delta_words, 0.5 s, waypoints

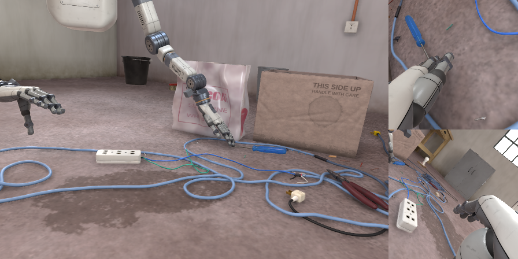R -407 208 749, 58 80 -15, 80 -60 -9, 96, tips 15 -12 123, 21 106 124, 4 106 125, -13 107 122, -28 104 102. L 67 314 1013, -19 98 8, -90 -20 38, 29, tips 55 -104 74, 27 -143 97, 5 -153 102, -18 -145 97, -40 -123 85. Camera 329, 2 26 96, 100 -7 0

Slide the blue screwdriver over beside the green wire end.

R right 0t500500500i500500500r500500500 L left 16 up 1 away 4 tipaway 1 tipleft 2 close 2t501500500i500500500m501504504r500500500l500500500
